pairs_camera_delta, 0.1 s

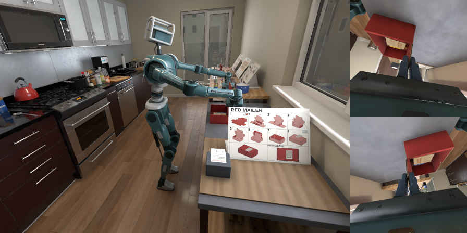R 429 -63 1239, 17 36 92, -98 -5 20, 6. L 491 -201 1540, -13 94 -31, 98 7 -20, 6. Base. Camera 648, -6 -91 -42

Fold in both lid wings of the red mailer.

R: position x=+0 y=+0 z=+0 rotation rx=-0.1 ry=+0.0 rz=+0.0 grip=-3 | L: rotation rx=+0.0 ry=+0.0 rz=+0.1 grip=-3 | base forward=+0 left=+0 turn_left=+0.0
